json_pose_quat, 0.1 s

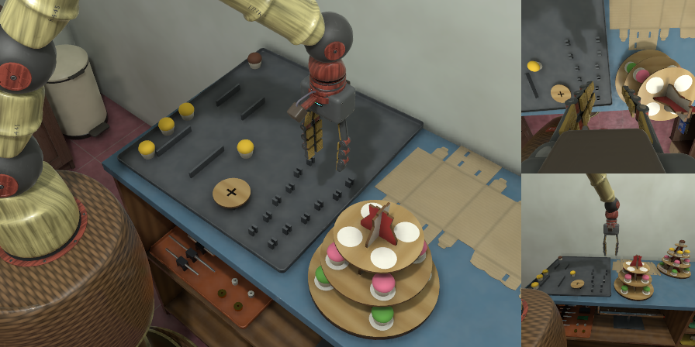R 510 -334 1036, 1 -1 -100, -1 -100 1, 58. Base. Camera -144 -846 1899, 45 50 -74, 68 -73 -7
{"arm": {"position": [0.510, -0.334, 1.036], "rotation": [0.004, 1.000, -0.004, 0.004], "gripper": 0.058}, "base": [0.000, 0.000, 0.000]}

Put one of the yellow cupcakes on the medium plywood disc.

{"arm": {"position": [0.517, -0.285, 1.011], "rotation": [0.003, 1.000, -0.009, 0.003]}}
